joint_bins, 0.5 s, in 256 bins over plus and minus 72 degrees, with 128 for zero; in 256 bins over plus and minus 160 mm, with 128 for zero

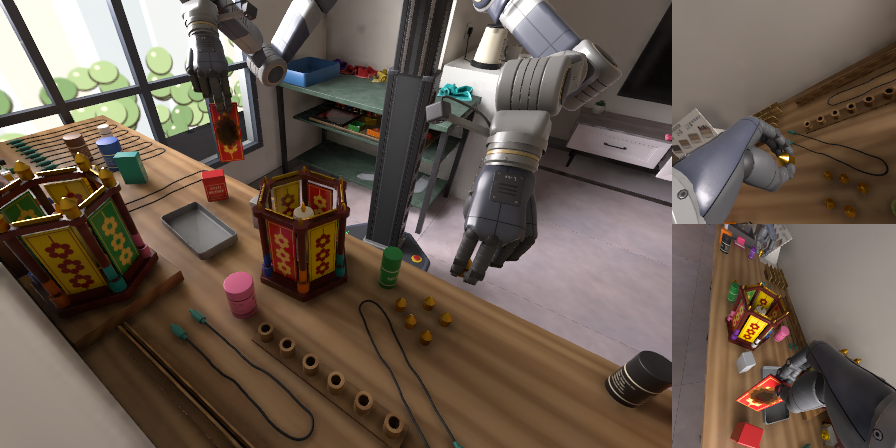R joints 42 46 -34 90 55 -97 -34, 528 -245 1053, 0 0 -100, 70 71 0, 0, tips 15 39 123, 23 50 125, 6 51 125, -10 43 56, -22 42 51. L joints 41 68 -69 59 46 -60 24, 681 321 993, 0 -1 -100, -99 -14 0, 10, tips 15 -34 124, 24 -59 125, 6 -60 125, -10 -41 57, -22 -41 51. Torso joints 666. Base. Camera 1035 294 1307, -69 -34 -64, -47 88 4

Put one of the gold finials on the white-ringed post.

128 128 128 128 128 128 128 0 128 128 128 128 128 128 128 128 128 128 128 128 128 128 128 116 129 125 144 125 119 140 0 128 128 128 128 128 128 128 127 128 128 126 127 128 128 128 128 128 128 128
